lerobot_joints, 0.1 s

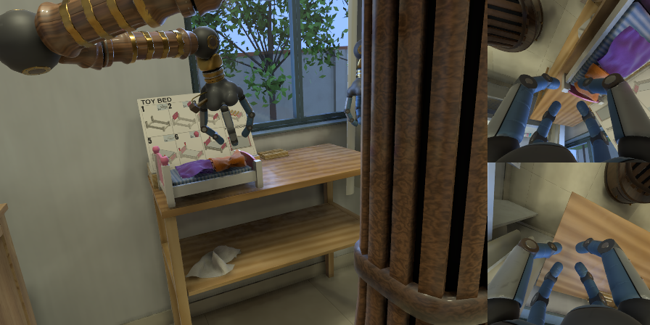R joints 67 91 -107 103 87 -73 -32, 635 -437 910, 0 0 -100, 37 93 0, 44, tips 0 -32 179, 32 0 179, 0 32 179, -31 0 179. L joints 69 79 -100 139 71 -75 -33, 503 185 961, 17 -25 -95, 28 94 -20, 56, tips 0 38 179, 37 0 179, 0 -37 179, -37 0 179. Torso joints 343. Base. Camera -446 514 1144, 90 -34 -26, -37 -92 -8
{"right_j1.pos": 67.2, "right_j2.pos": 91.2, "right_j3.pos": -107.2, "right_j4.pos": 103.4, "right_j5.pos": 87.2, "right_j6.pos": -72.8, "right_j7.pos": -31.7, "right_grip.pos": 23, "right_thumb_x.pos": 0.0, "right_thumb_y.pos": -32.0, "right_thumb_z.pos": 179.2, "right_index_x.pos": 32.1, "right_index_y.pos": 0.0, "right_index_z.pos": 178.9, "right_middle_x.pos": 0.1, "right_middle_y.pos": 31.9, "right_middle_z.pos": 178.9, "right_ring_x.pos": -31.4, "right_ring_y.pos": 0.0, "right_ring_z.pos": 179.0, "left_j1.pos": 68.7, "left_j2.pos": 79.0, "left_j3.pos": -99.7, "left_j4.pos": 138.9, "left_j5.pos": 70.6, "left_j6.pos": -74.6, "left_j7.pos": -33.5, "left_grip.pos": 28, "left_thumb_x.pos": 0.0, "left_thumb_y.pos": 37.8, "left_thumb_z.pos": 178.9, "left_index_x.pos": 37.3, "left_index_y.pos": 0.0, "left_index_z.pos": 178.9, "left_middle_x.pos": 0.2, "left_middle_y.pos": -37.4, "left_middle_z.pos": 179.0, "left_ring_x.pos": -37.2, "left_ring_y.pos": 0.4, "left_ring_z.pos": 178.9, "t1.pos": 342.6, "forward.pos": 0.0, "left.pos": 0.0, "turn_left.pos": 0.0}

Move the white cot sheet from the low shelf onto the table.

{"right_j1.pos": 67.2, "right_j2.pos": 91.2, "right_j3.pos": -107.2, "right_j4.pos": 103.4, "right_j5.pos": 87.2, "right_j6.pos": -72.8, "right_j7.pos": -31.7, "right_grip.pos": 23, "right_thumb_x.pos": 0.0, "right_thumb_y.pos": -32.4, "right_thumb_z.pos": 178.8, "right_index_x.pos": 32.0, "right_index_y.pos": 0.0, "right_index_z.pos": 178.9, "right_middle_x.pos": 0.2, "right_middle_y.pos": 32.2, "right_middle_z.pos": 179.1, "right_ring_x.pos": -31.3, "right_ring_y.pos": 0.0, "right_ring_z.pos": 178.6, "left_j1.pos": 67.0, "left_j2.pos": 80.2, "left_j3.pos": -102.3, "left_j4.pos": 139.8, "left_j5.pos": 69.1, "left_j6.pos": -76.2, "left_j7.pos": -35.7, "left_grip.pos": 29, "left_thumb_x.pos": 0.0, "left_thumb_y.pos": 38.1, "left_thumb_z.pos": 178.8, "left_index_x.pos": 38.0, "left_index_y.pos": 0.0, "left_index_z.pos": 178.9, "left_middle_x.pos": 0.2, "left_middle_y.pos": -38.0, "left_middle_z.pos": 179.0, "left_ring_x.pos": -37.9, "left_ring_y.pos": 0.4, "left_ring_z.pos": 178.9, "t1.pos": 342.6, "forward.pos": 0.1, "left.pos": 0.0, "turn_left.pos": 0.0}
